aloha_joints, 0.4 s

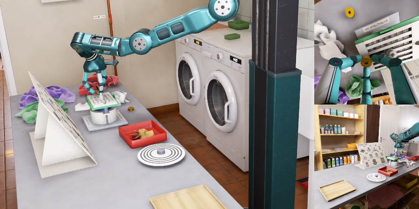R joints 26 62 36 -40 -108 -81, 556 -303 946, 0 0 -100, 69 72 0, 28, tips 0 -23 151, 19 11 151, -19 11 151. Torso joints 668. Base. Camera 624 1483 1514, -17 -92 -35, -98 20 -7
[0.446, 1.085, 0.629, -0.697, -1.883, -1.414, 0.19, 0.000, -0.023, 0.151, 0.019, 0.011, 0.151, -0.019, 0.011, 0.151, 0.668, 0.000, 0.000, 0.000]

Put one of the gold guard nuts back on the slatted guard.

[0.440, 0.931, 0.963, -0.710, -1.762, -1.848, 0.18, 0.000, -0.023, 0.151, 0.018, 0.010, 0.151, -0.018, 0.010, 0.151, 0.668, 0.000, 0.000, 0.000]
